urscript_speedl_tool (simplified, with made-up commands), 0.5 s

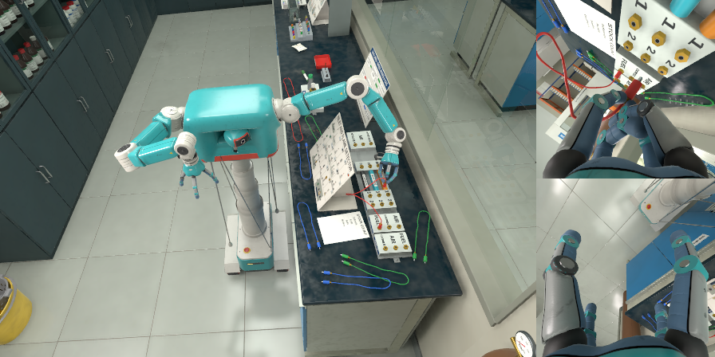R -373 1040 935, 0 100 0, 100 0 3, 126, tips 0 -73 123, 72 0 123, 0 72 123, -72 0 123. L 438 1232 1054, -26 63 -73, 20 78 59, 0, tips 0 -16 98, 7 0 124, 0 16 74, -8 0 124. Base. Camera 2226, -6 74 67, 100 8 0

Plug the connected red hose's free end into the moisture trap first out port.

right: speedl(in_tool([0.000, 0.000, 0.000, 0.00, 0.00, 0.00]), a=5)
right: rq_move(0)
right: set_thumb([0.000, 0.000, 0.000])
right: set_index([0.000, 0.000, 0.000])
right: set_middle([0.000, 0.000, 0.000])
right: set_ring([0.000, 0.000, 0.000])
left: speedl(in_tool([0.023, 0.061, 0.048, 0.02, 0.00, -0.01]), a=5)
left: rq_move(255)
left: set_thumb([0.000, 0.000, 0.000])
left: set_index([0.000, 0.000, 0.000])
left: set_middle([0.000, 0.000, 0.000])
left: set_ring([0.000, 0.000, 0.000])
set_base([0.000, 0.000, 0.000])
